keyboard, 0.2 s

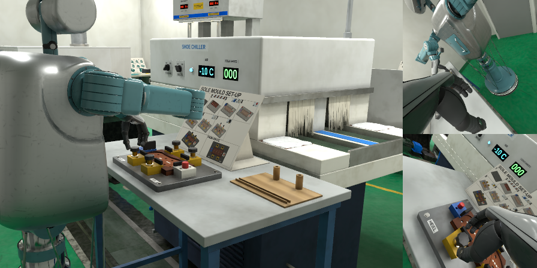R -238 347 1329, 0 100 0, 62 0 79, 44, tips 14 17 124, 24 76 125, 6 76 126. L -498 290 1590, 0 100 0, -40 0 92, 64, tips 15 -7 124, 21 -87 126, 4 -86 125. Base. Camera 442, 0 23 97, 100 -1 0

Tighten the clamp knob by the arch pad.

R> d2 r33 s1 z16 thumb 1 -10 0 index 0 10 0 middle 0 10 0
